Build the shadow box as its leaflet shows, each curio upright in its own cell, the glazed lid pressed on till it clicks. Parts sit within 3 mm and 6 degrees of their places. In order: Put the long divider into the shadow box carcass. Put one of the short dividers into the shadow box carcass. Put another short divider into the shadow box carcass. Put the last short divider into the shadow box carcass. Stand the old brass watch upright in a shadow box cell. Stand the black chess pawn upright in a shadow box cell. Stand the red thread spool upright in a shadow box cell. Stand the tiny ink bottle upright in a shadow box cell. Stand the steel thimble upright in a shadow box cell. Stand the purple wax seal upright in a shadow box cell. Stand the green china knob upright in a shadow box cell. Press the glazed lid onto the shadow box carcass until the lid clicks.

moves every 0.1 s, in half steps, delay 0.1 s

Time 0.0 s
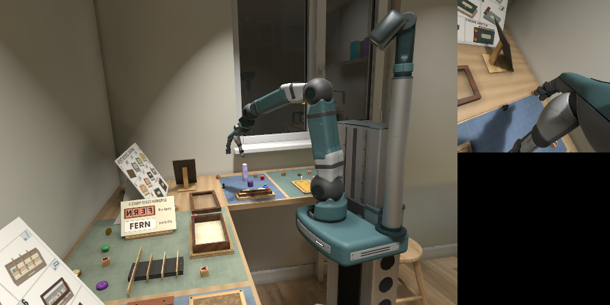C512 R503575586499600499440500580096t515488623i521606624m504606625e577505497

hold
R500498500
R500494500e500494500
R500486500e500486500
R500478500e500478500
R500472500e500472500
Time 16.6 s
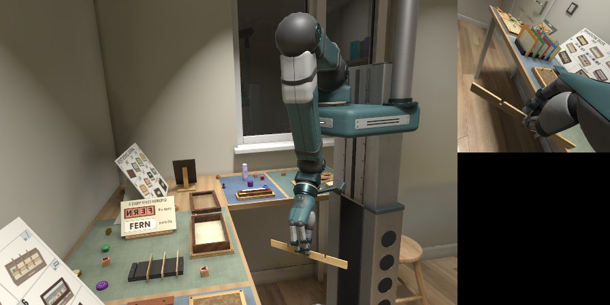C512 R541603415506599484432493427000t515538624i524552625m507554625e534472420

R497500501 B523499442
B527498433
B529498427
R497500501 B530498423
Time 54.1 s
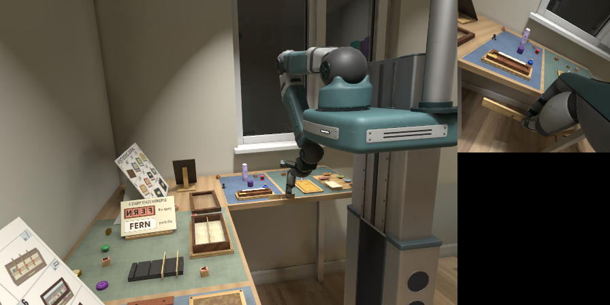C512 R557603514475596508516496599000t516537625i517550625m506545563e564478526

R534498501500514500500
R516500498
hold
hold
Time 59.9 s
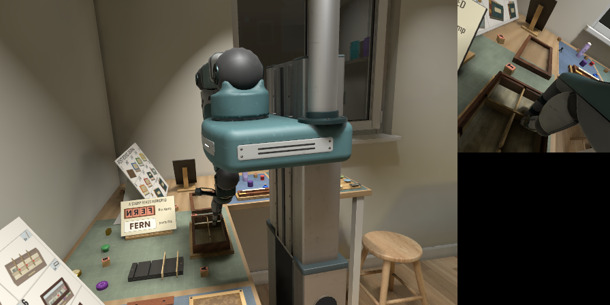C512 R480617489479598499501501600000t516537625i517551626m506545563e483489502

Rt500495500i499504501
Rt500491500i498515501m500499505
Rt500495500i499510500m500498507
R500500500t499500500i499506499m500499505
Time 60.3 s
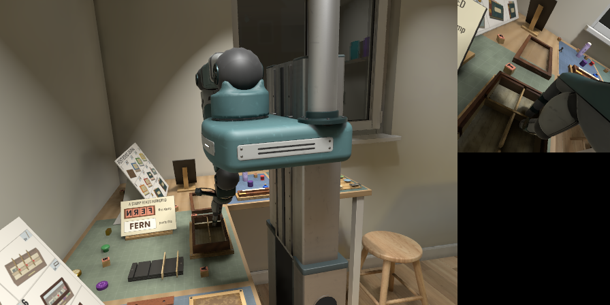C512 R480617489479598499501501600006t516530625i516559627m507544565e483489502

Rt499504500i500500499m500500502
Rm500500502
hold
Rm500500502
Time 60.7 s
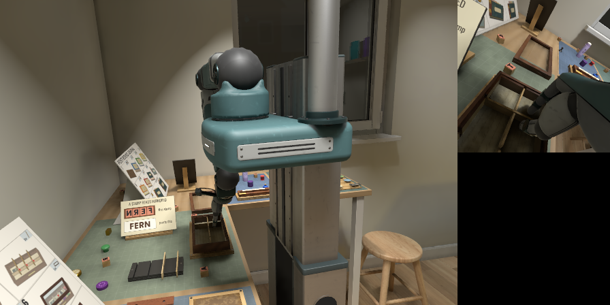C512 R480617489479598499501501600004t515533625i516561626m507543570e483489502

Rm500500502
Rm500500502
Rm500500502
R500496500m500500502
R500482500
R500462500501498498500m500501502
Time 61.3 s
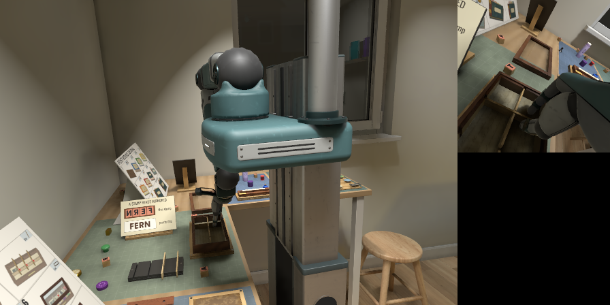C512 R480616489479598499501501600004t515533625i516561626m507543573e483487502

R497446503501494498500
R488438504500490496500t500496500i499504500
R462432502501480496500
R434430500506470496500i500503500
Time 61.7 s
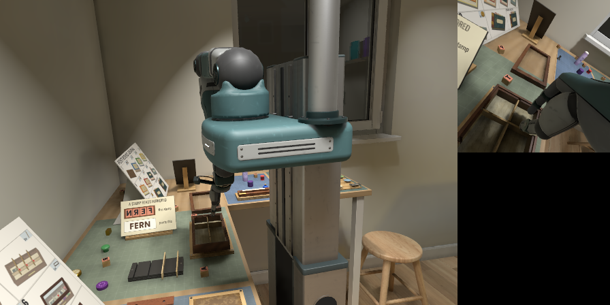C512 R477604490482598498493501600008t515530625i515563626m507544575e480473499

R411436497507464498500
R401448495506466500500
R395458493505468504500
R392466492504470506500
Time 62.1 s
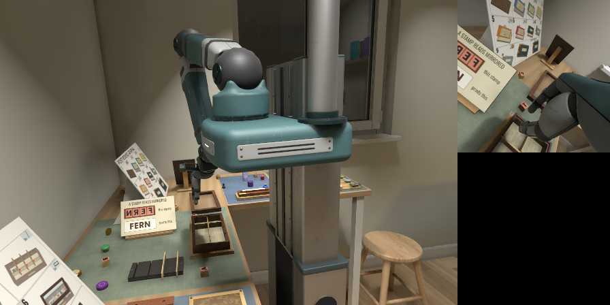C512 R458592489483598498469496595010t515529625i515564626m507544575e466458488

R388474490502472505500
R386480489500474504500
R386486489498478506500
R386492489496482505500
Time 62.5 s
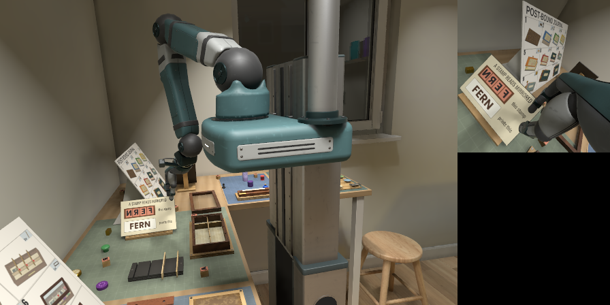C512 R435588488480598495452494588010t515529625i515564626m507544575e454451476

R387498492494484504500
R386502496495486502500
R386508500493490502500
R388514505493492502500
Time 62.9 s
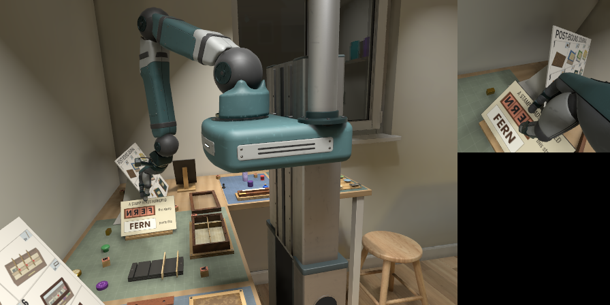C512 R412588487479597489444497583010t515529625i515564626m507544575e446451468

R390520510493496502500
R394528518493498502500
R397534526495498502500
R402540530
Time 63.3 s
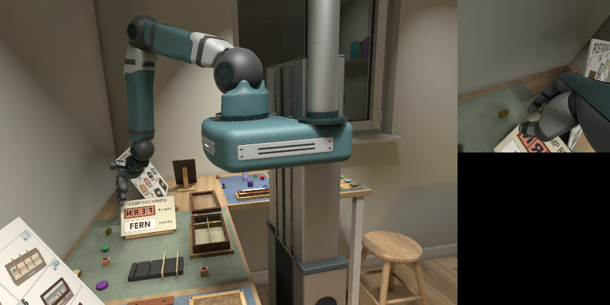C512 R390594491479596483442501581010t515529625i515564626m507544575e440459465

R412546532499498502500
R424546528501498503500
R444538521
R463528513503498503500
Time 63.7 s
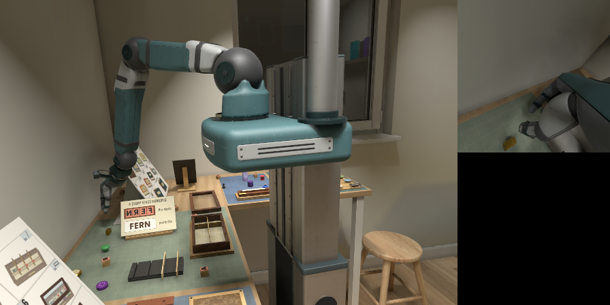C512 R373603496478596483440501580010t515529625i515564626m507544575e435472465

R483516506
hold
hold
hold
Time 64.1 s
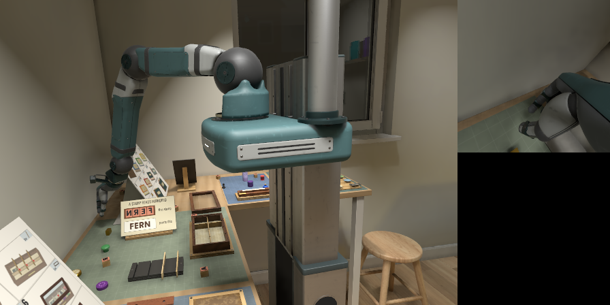C512 R371605497478596483440500580010t515529625i515564626m507544575e434476465

B498500502
B491500508
B481500517
B471499527
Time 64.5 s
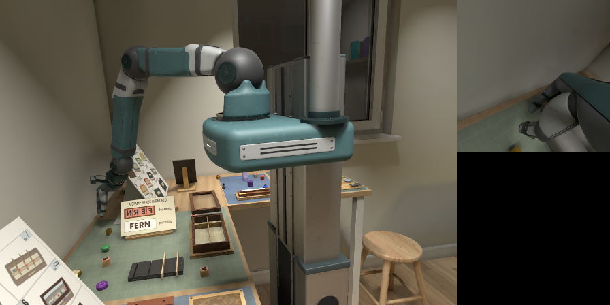C512 R373605494478596483438500578010t515529625i515564626m507544575e437476464

R503496499 B462499536
B453498544
R501500498 B445498550
B439497556
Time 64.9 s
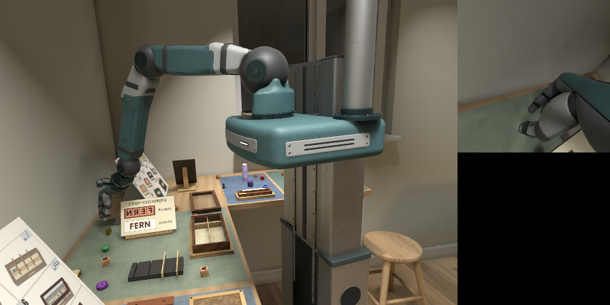C512 R383605480480596480429500570010t515529625i515564626m507544575e450475458

R503498499500500500500 B434496561
B431496565
B429496565
B428496566
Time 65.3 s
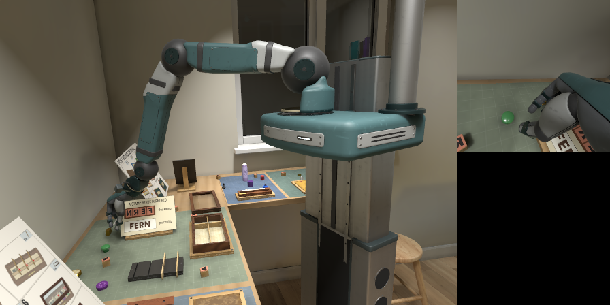C512 R402605462484596477417500556010t515529625i515564626m507544575e472475452

B429495566
B431496564
B435496559
B440496555
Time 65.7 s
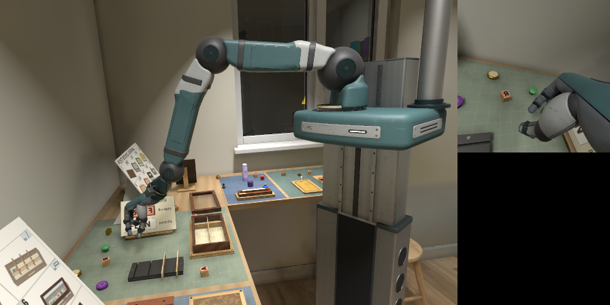C512 R425605447489596474408500540010t515529625i515564626m507544575e495475451

B447497550
R498502499 B454498541
B463498533
B472499526
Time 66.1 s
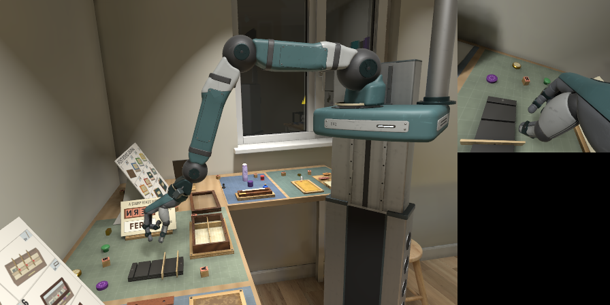C512 R441605440492596473404500527010t515529625i515564626m507544575e511476452

R498500499 B482499515
R497500501 B492499506
hold
hold
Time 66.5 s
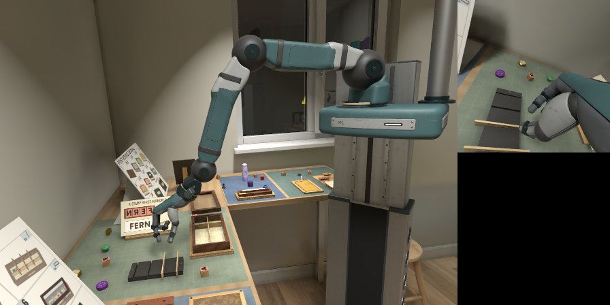C512 R445605440493596473403500525010t515529625i515564626m507544575e515475454

hold
R502500501
hold
hold
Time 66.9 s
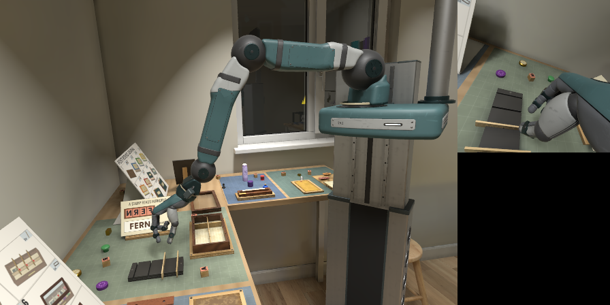C512 R445605439493596473403500525010t515529625i515564626m507544575e514476453

hold
hold
hold
R497520497 B500500500
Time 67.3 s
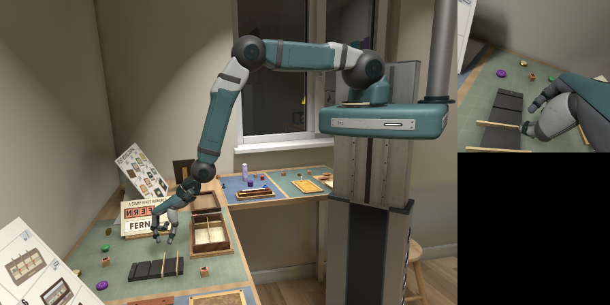C512 R445605439493596473403500525010t515529625i515564626m507544575e515476453

R495540496
R496550494
R497548497
R499544497500500500500
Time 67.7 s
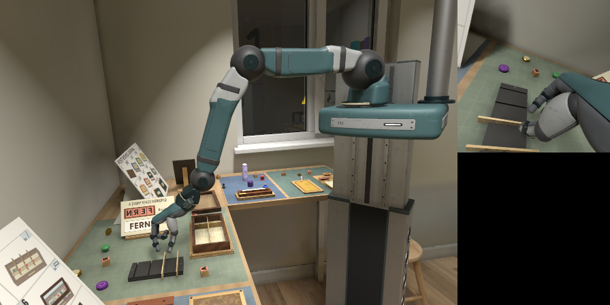C512 R444614438493596473403500524010t515529625i515564626m507544575e514484453

R500536500
R500520500
hold
hold
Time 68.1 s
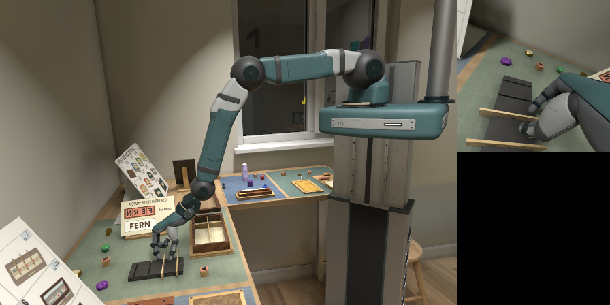C512 R444618438493596473403500524010t515529625i515564626m507544575e513489453

Rt500507500i500495500
hold
Rt500508499i500494500
Rt500508499i501494500
Rt500507499i501494500
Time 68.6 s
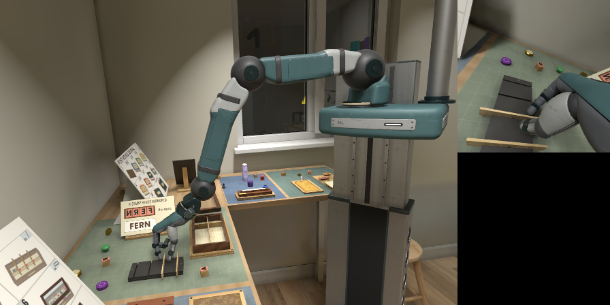C512 R444618438493596473403500524002t516534625i516559626m507544575e513489453

Ri501494500
Rt499505500i500494500
Rt499502499i500497499
Rt500506498i501493497m500499498
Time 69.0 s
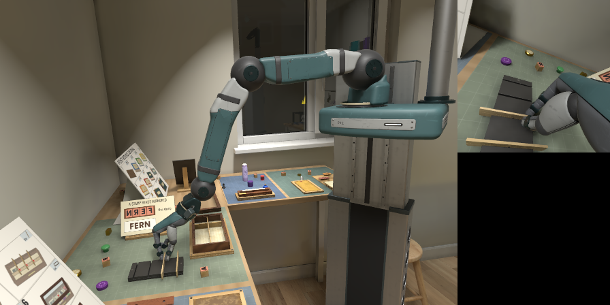C512 R444618438493596473403500524000t516538625i516554626m507544575e513489453

Rt501510496i502491496m500500497
Rt501512495i502492496
Rt501511496i501493497m500500497
Ri501494497m500500497
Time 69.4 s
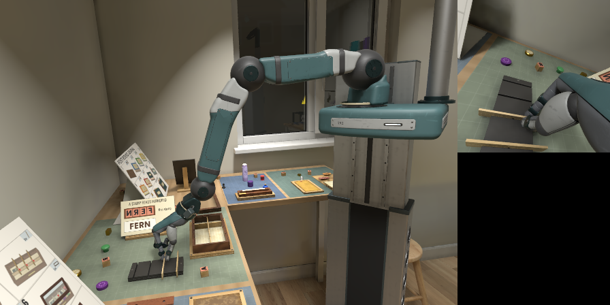C512 R444619438493596473403500524000t515538624i517551625m507544572e513489453

Ri501494497m500500497
hold
R500500500i501494497m500500497
R500486500
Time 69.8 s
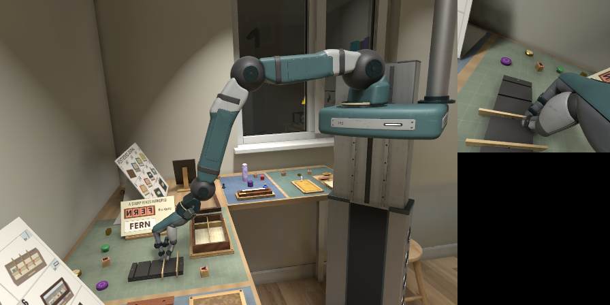C512 R444619438493596473403500524000t516538624i517551625m507544568e513489453

R500470500
R500460500t502509497i500497498m500500497
R503458503t501505499i499500499
R509458516500504500500t501506498m500500499
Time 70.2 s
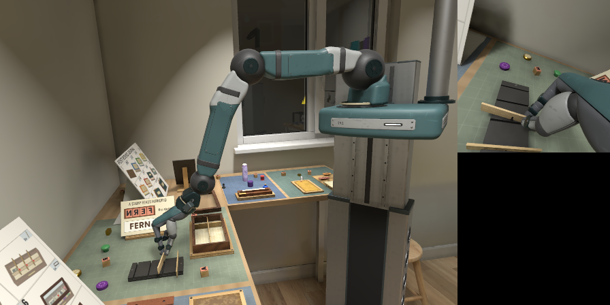C512 R445612438493596473403500524000t516537624i517551625m507544565e514482453

R521460534500506500500i500500499m500500501
R539466559500512500500i500500499
R553472577499516502500
R561480584499518502500t501508498i500499499
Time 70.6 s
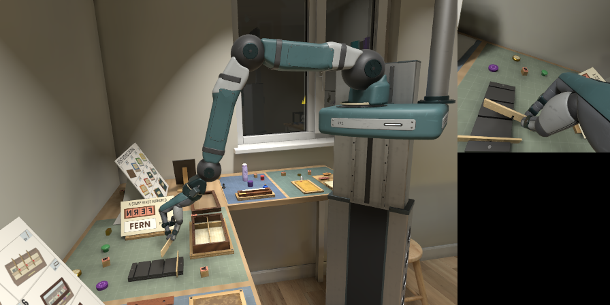C512 R452604449490596473405499532000t516537624i517551625m507544566e515472459

R565486586499518502500t501509497i501498498
R569492586500520500500t501510497i501497498m500500499
R572494584500520500500t501511497i501496498m500501498
R573496583500520500500t501512496i501494497
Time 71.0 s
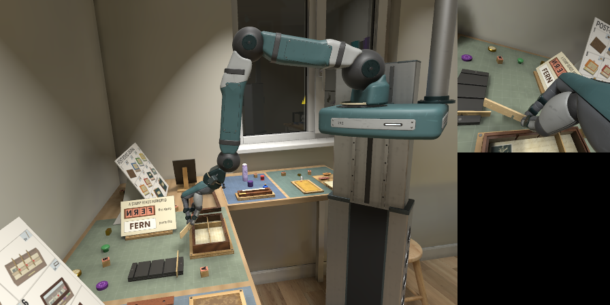C512 R466602466485595474410499544000t516538624i517551625m507544565e516467469

R576496580499520502500i501494497m500501498
R579500577499522502500i501494497
R583500574499522502500t501511496i501494497
R586502571500524500500
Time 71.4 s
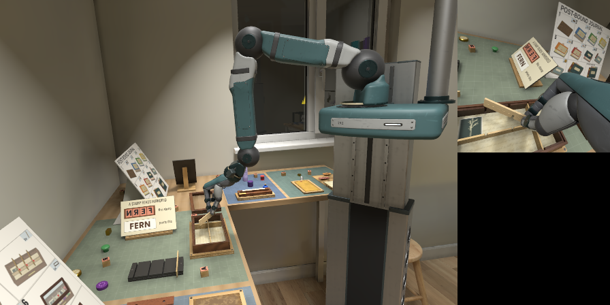C512 R482601482480595476418498558000t516538624i517551625m507545563e519465481

R587502569499524502500
R590504566499524502500
R592506562499526502500
R595506559499526502500
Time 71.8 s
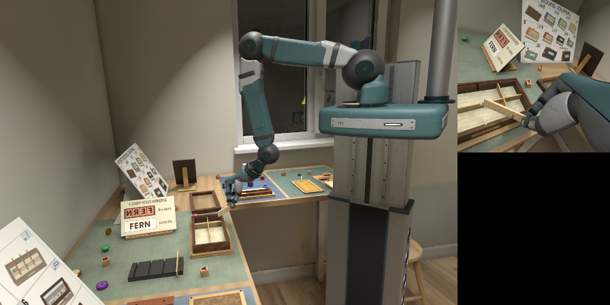C512 R500602495475594479430497571000t516538624i517551625m507545563e522467494

R596506557499528502500
R599506554499530502500
R599506550499530502500
R595504544501530503500
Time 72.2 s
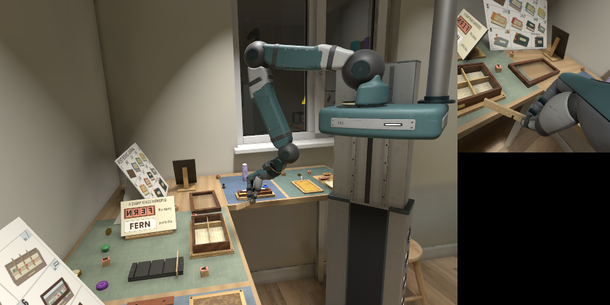C512 R520603505469594484446497584000t516538624i517551625m507545563e529473509

R586502538501528503500
R567500526501522503500
R548498515500516500500t501510497i500496498
R526498506t501509497i500498498
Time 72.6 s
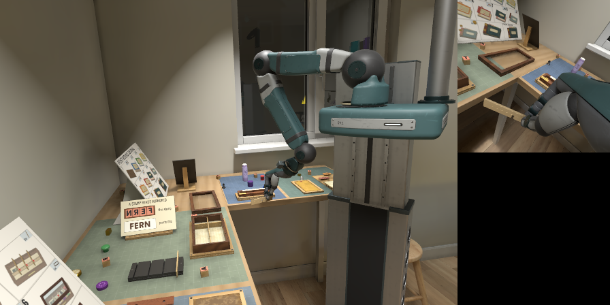C512 R534603511465593490461496592000t516538624i517551625m507545563e536478519

R510500502t501505498i500500499m500500501
Rt501506498i500500499m500499502
Rt501507498i500500499m500499503
Ri500500499
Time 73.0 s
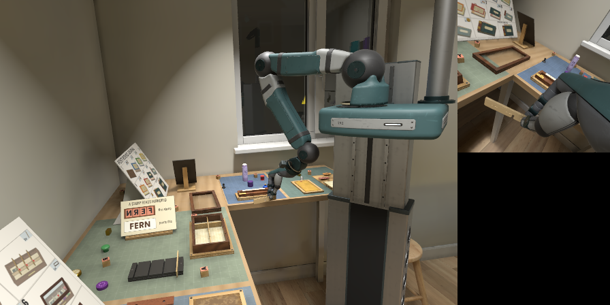C512 R535603511466593490462496592000t517537624i517551625m507544565e537478520

B505500497
B514500491
B526500485
B536499480
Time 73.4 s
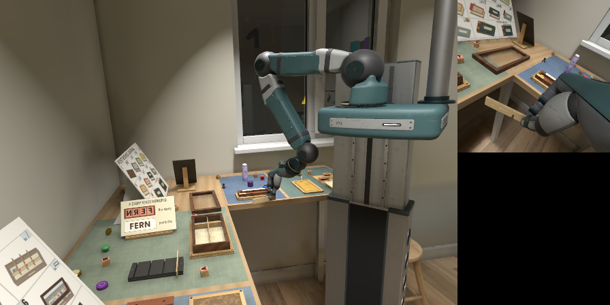C512 R533603509465593491464496593000t517538624i517551625m507544566e535478518

B545499475
R500500500 B553499470
B560498467
B565498461
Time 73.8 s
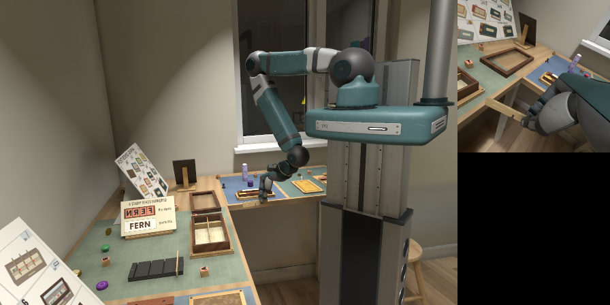C512 R522603500465593494472496596000t517538624i517551625m507544566e524478509

B569498460
R499500502 B571498459
B571497457
B570497458
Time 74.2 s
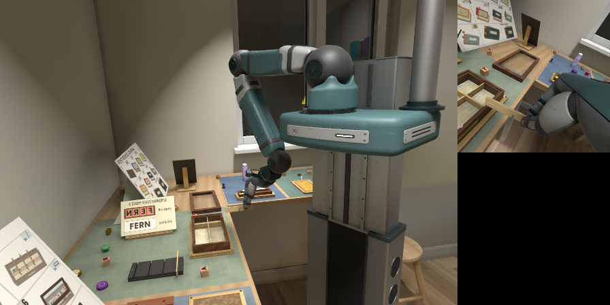C512 R505603489465593498484496599000t517538624i517551625m507544566e509478498

B567498461
B562498465
B555498467
B548498471
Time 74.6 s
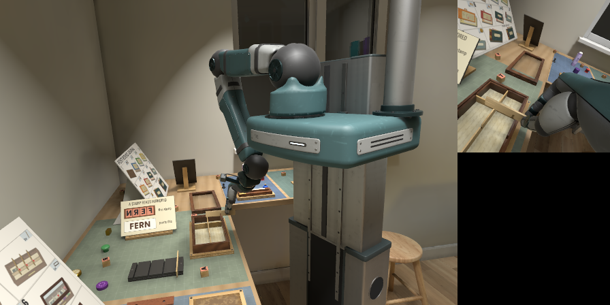C512 R490603481465594502495496600000t517538624i517551625m507544566e494478489

B539499478
B530499483
B520499489
hold
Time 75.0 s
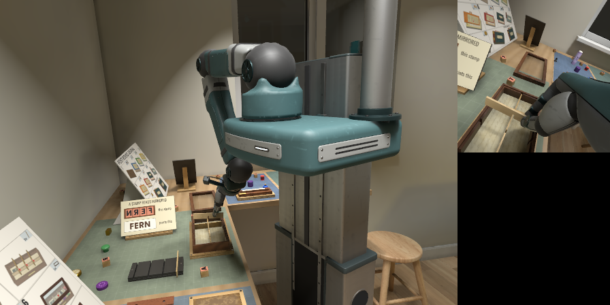C512 R481603478465594504500496600000t517538624i517551625m507544566e486478485

hold
R502500501
hold
hold
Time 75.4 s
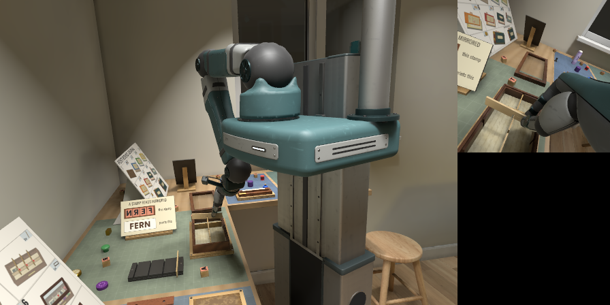C512 R481603478465593504500496600000t517538624i517551625m507544566e486478485

hold
hold
R503512497501494496500 B500500500
R505524493504490491500
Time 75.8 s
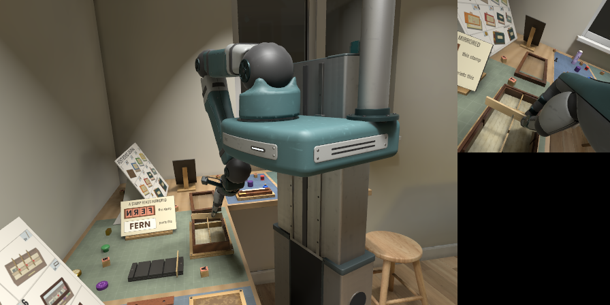C512 R481604478466594504499495600000t517538624i517551625m507544566e486479485

R503530493504490491500
R501528496
R501518498501498498500
hold
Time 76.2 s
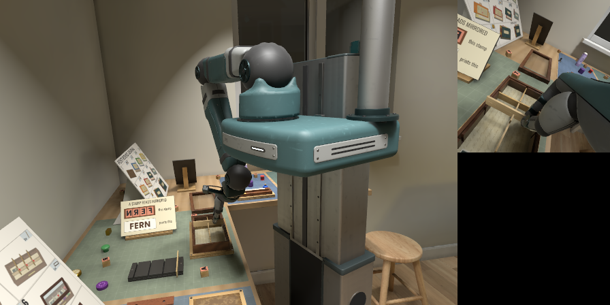C512 R482609476469595504494494600000t517538624i517551625m507544566e485485486

hold
hold
R500500500501498498500
hold
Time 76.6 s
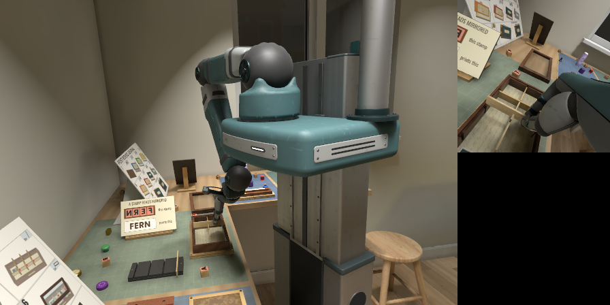C512 R482609476470595504493494600000t517538624i517551625m507544566e485485486

R500498500501498498500t499506498m500500501
R498498499499498497500
R499502497
R501508498501498498500
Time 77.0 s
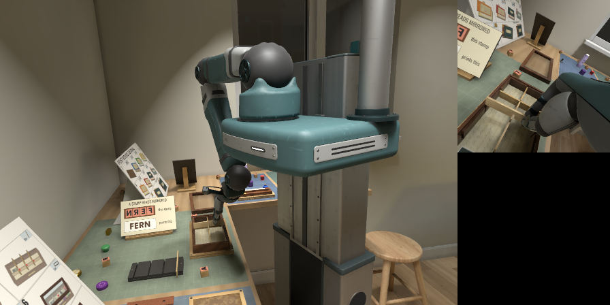C512 R482609476471596503491494599000t516538624i517552626m507544567e485484486

R500514500
R500520500
R500524500
R501524498t501507498i500499499
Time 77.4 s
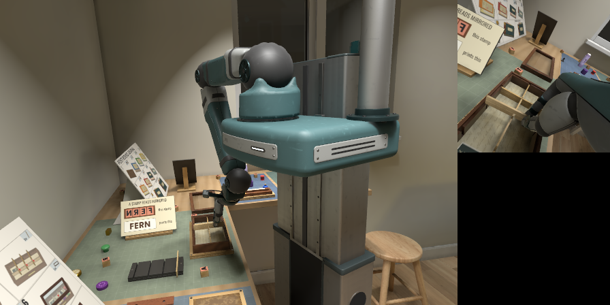C512 R482613476471596504491494599000t516538624i517552626m507544567e485488486

R500516500t501508498i500498499m500500499
Rt501509497i500497498m500500498
Rt501508498i500498499
Rt501506498i500500499
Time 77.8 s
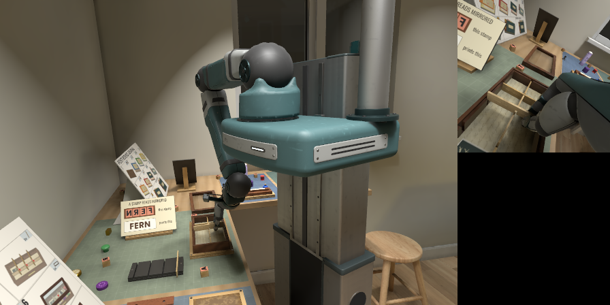C512 R482615476472596503491494599000t516538624i517552626m507544565e485490486

R500498500i500500499m500500501
R500488500i500500499
R500476500i500500499
R500470500
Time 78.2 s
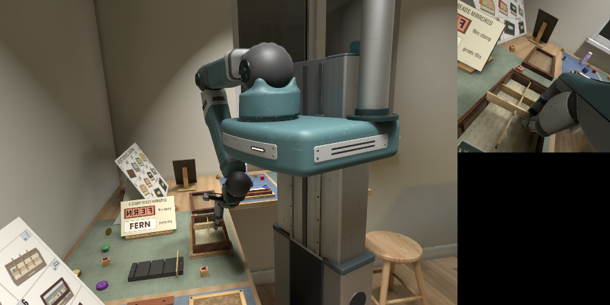C512 R482613476472596503491494599000t516538624i517552626m507544566e485488486

R500472500
R501482498
hold
hold
